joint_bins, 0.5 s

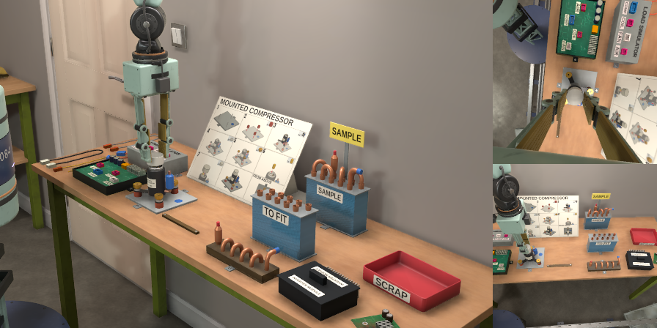R joints -6 40 141 2 -1 51, 519 50 850, 0 0 -100, 72 69 0, 43. Torso joints 165. Base. Camera 815 -1655 1458, -3 93 -35, 100 3 0

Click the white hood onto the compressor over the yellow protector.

128 131 128 126 126 130 54 128 128 128 128
